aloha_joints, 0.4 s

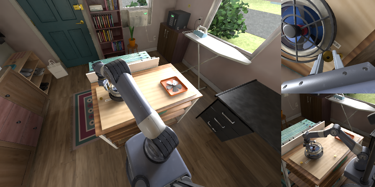R joints -18 62 48 0 70 142, 644 193 161, 0 0 -100, -83 56 0, 28. Torso joints 578. Base. Head -22 52. Camera 12 126 796, 57 -23 -79, -37 -93 0
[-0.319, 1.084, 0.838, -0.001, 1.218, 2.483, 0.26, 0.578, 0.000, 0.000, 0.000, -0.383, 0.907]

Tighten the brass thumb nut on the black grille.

[-0.319, 1.082, 0.843, -0.002, 1.217, 2.516, 0.41, 0.578, 0.000, 0.000, 0.000, -0.380, 0.904]
